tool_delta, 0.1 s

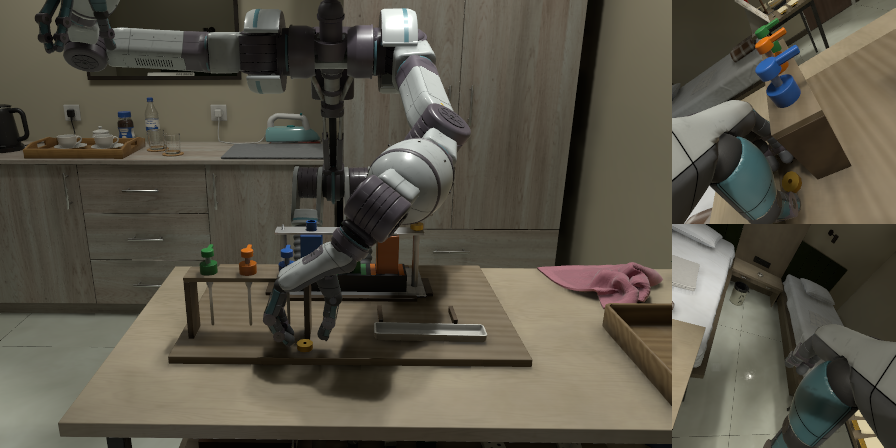R -531 13 1273, 0 100 0, -44 0 -90, 119, tips 21 -14 152, 30 130 154, 6 130 155. L -53 482 884, 0 100 0, 99 0 11, 39, tips 21 -28 153, 34 -88 155, 9 -88 155. Base. Camera 535, 0 31 95, 100 0 0

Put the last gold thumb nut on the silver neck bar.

R500500500t500500500m500500500 L500500501t500499500i500500500m500500500 B500500500
